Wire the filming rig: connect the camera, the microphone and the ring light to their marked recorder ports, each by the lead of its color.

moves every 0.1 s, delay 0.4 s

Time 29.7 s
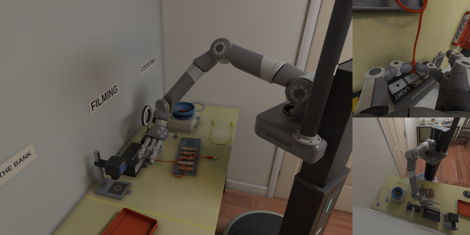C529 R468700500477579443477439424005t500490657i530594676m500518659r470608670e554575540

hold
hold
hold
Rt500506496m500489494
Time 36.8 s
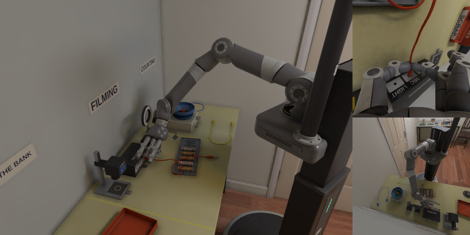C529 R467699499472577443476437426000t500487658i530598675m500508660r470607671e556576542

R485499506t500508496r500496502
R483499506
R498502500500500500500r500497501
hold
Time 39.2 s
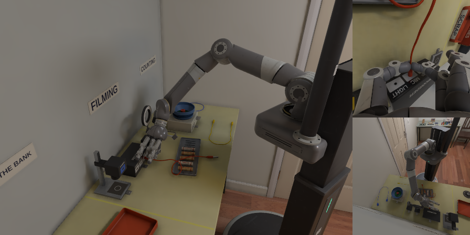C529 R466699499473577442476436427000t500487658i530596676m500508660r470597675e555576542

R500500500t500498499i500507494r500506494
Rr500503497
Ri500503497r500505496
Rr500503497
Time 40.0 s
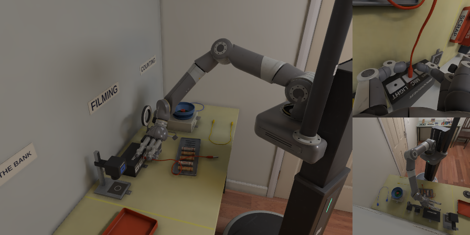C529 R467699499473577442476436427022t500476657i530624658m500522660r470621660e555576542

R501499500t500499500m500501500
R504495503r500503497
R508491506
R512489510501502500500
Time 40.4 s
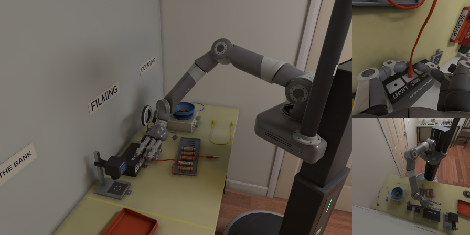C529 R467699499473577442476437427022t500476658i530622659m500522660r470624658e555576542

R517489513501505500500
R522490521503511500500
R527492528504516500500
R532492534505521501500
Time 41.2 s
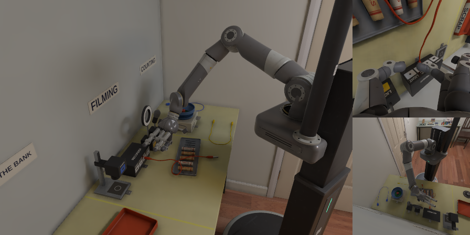C529 R479693511462580453461440430024t500475658i530622659m500522660r470622659e567564549

R539492542503525499500
R539492541502525498500e541489509
R539492541501526498500e539489506
R539493541500526498500e535488502
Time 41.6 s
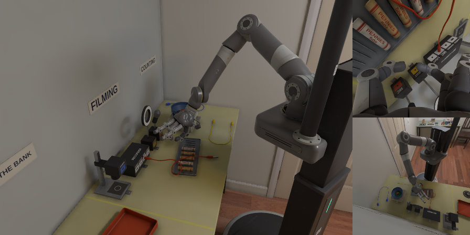C529 R497689530449583478435446446024t500475658i530622659m500522660r470622659e587553556

R538493541499525498500e531487498
R538493541498525497500e527485495
R538492542497525497500
R539493542495525497500
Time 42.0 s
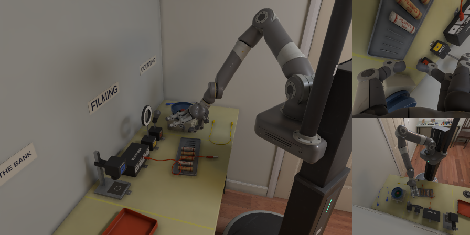C529 R514686549447585501418449475024t500475658i530622659m500522660r470622659e606547560

R539494542494524497500
R538495542493524497500
R536497540493523496500
R525500529494517495500e470483480
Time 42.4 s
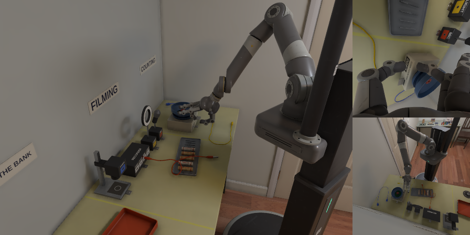C529 R530683566452586516413451506024t500475658i530622659m500522660r470622659e619541558

R513502517496510496500e463489482
R509503513497507496500e455491480
R509502512497506496500e454495479
R509502512497507497500
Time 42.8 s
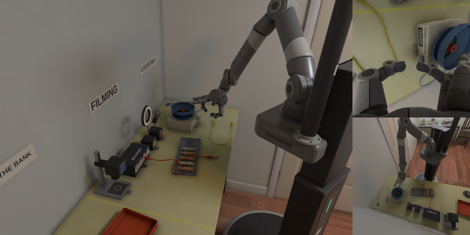C529 R547681585463590522420457543024t500475658i530622659m500522660r470623659e618532551

R509503512497507496500
R508507512496506494500
R506510512495505492500e456515488
R505512513495505491500e461519492
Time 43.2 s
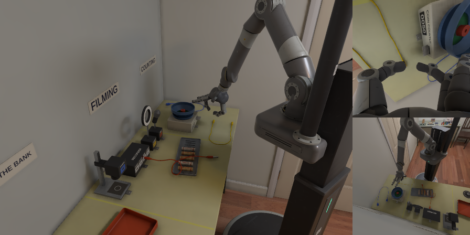C529 R553682592472594520426465557024t500475658i530622659m500522660r470623659e601529543

R506513513495506490500e463523494
R505516513494506488500e459531495
R503520513494505487500
R501523509496504490500
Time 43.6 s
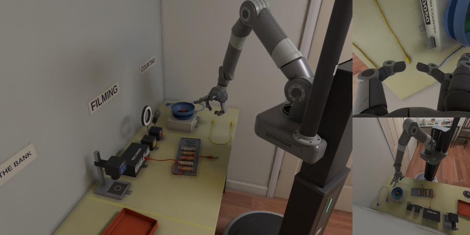C529 R557685598482597516429476566024t500475658i530622659m500522660r470623659e584533537

R501522505498502494500
R501516502
R500510500
hold
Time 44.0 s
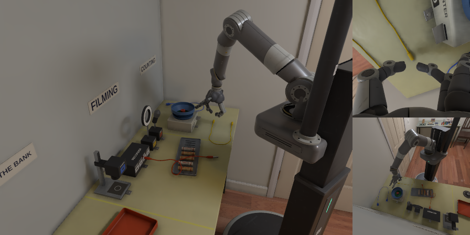C529 R559693603500600507432495573024t500475658i530622659m500522660r470623659e567546536

R500501500
hold
hold
R500507500
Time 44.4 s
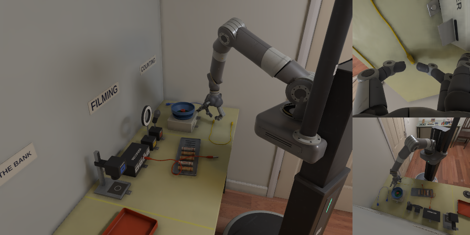C529 R559699604504600506433498574024t500475658i530622659m500522660r470623659e562554537

R500514499501500500500
R500514500
R500511500
R500510500
R500509499
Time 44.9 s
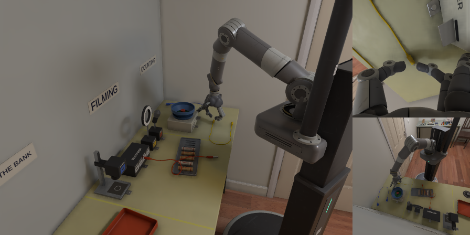C529 R559701604503600506433498574024t500475658i530622659m500522660r470623659e562555538

R500505499
R500501500
hold
hold
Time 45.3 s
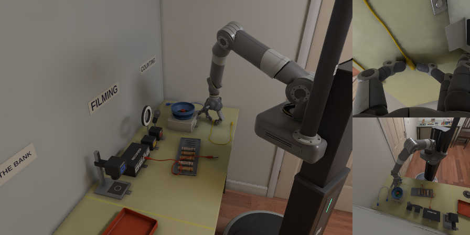C529 R559706604504600507433497574024t500475658i530622659m500522660r470623659e561559540

R500502500t500505500i500503497m500495500r500502498
R500503500
Rm500495500
Rt500503501i500503497m500495500
hold
Rt500502501m500495501
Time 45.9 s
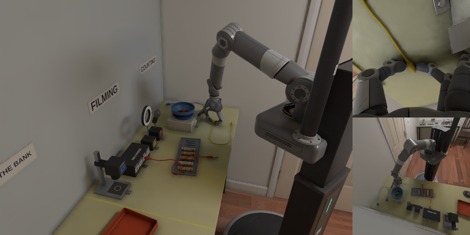C529 R559708604504600507433497574022t500476657i530622659m500522660r470622659e561559540

Rt500500499i500503497m500497498
Rt500505497i500500499m500489494r500499500
Rt500510494i500497503m500483489r500496503
Rt500511494i500493505m500483489r500493505
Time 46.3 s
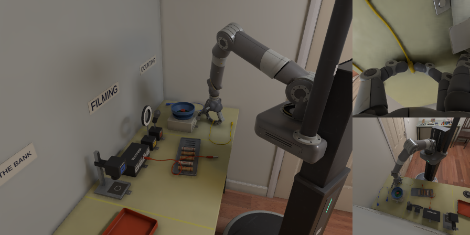C529 R559708604504600507433497574012t500480657i530621660m500516660r470622660e561560540

Rt500513494i500492506m500483490r500494504
Rt500512495r500496503
Rt500512495i500492506m500482490r500497502
R502501499i500492506m500481489
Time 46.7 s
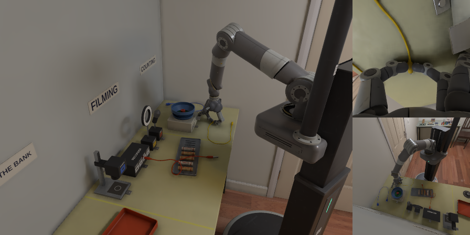C529 R559708604504600507433497574007t500481656i530620661m500511658r470619662e561560540

R502492499r500498501
R501481498i500492505
R500476499
R500477500i500496503
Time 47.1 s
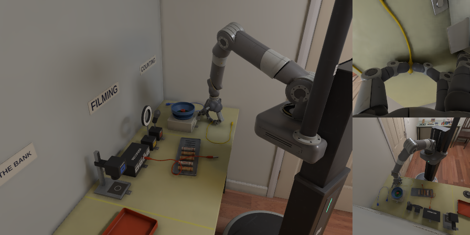C529 R559708604503600508433496574004t500484656i530616664m500512658r470610669e562559540

R500487500i500494504
Ri500495503r500505497
Ri500501499
hold
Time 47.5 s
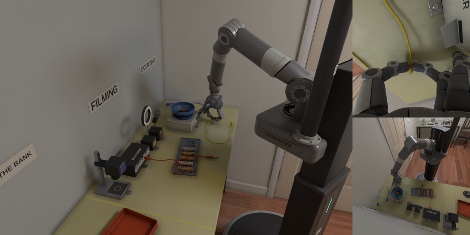C529 R559701604503600508432496574004t500484656i530607670m500511659r470603673e562554538

R501499499
R502493497500499501500t500509495m500483490
R504485493501498501500m500485491
R506474488501496501500t500508496m500486492
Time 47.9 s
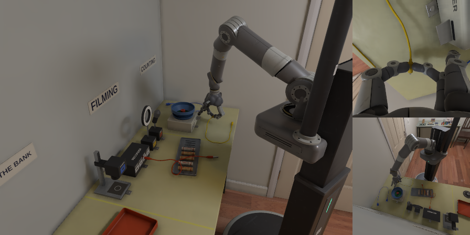C529 R559697604503600507433497574004t500484656i530599676m500511659r470606672e562552536

R508465483501494501500e513466480
R507458478501493502500m500487493e516461473
R503456473501493502500e518460468
R496461472501494501500t500507496e516465467
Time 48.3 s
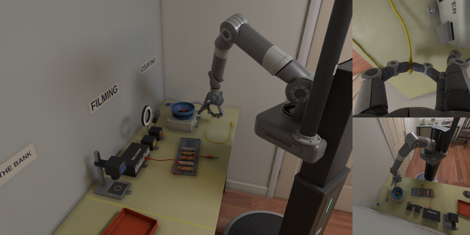C529 R560694602502600508431496573004t500484657i530602674m500511659r470608670e564548535

R491469472501494501500e513473470
R488478475500490503500
R487483478500487504500m500488493
R483483475500485505500
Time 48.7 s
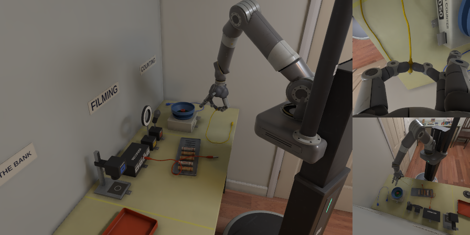C529 R562677593498599510425492565004t500484657i530602674m500511659r470608670e572531524

R477481470500483506500
R472479465499483507500
R471478463499483507500
R470479463500483506500
